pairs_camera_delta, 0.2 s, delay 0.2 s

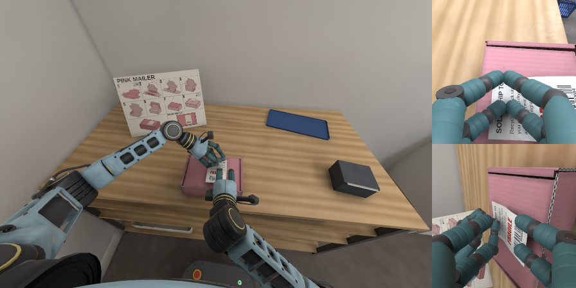R 30 121 522, 5 -23 97, -4 97 23, 22, tips 19 -19 131, 19 19 131, -19 19 130, -19 -19 131. L 13 62 610, 74 49 46, -6 74 -68, 0, tips 19 6 130, 19 -7 131, -19 -5 129, -19 10 130. Base. Head 8 48. Camera 1395, 0 -67 -74

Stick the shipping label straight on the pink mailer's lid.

R: position x=-1 y=+10 z=-19 rotation rx=-0.2 ry=+0.0 rz=+0.0 grip=+1 thumb thumb_x=+0 thumb_y=+0 thumb_z=+0 index index_x=+0 index_y=+1 index_z=+0 middle middle_x=+0 middle_y=-1 middle_z=+1 ring ring_x=+0 ring_y=+0 ring_z=+0 | L: position x=-1 y=+3 z=+6 rotation rx=+0.1 ry=-0.1 rz=+0.1 thumb thumb_x=+0 thumb_y=-1 thumb_z=-1 index index_x=+0 index_y=+3 index_z=-2 middle middle_x=+0 middle_y=+0 middle_z=+0 ring ring_x=+0 ring_y=-6 ring_z=-1 | base forward=+0 left=+0 turn_left=+0.0
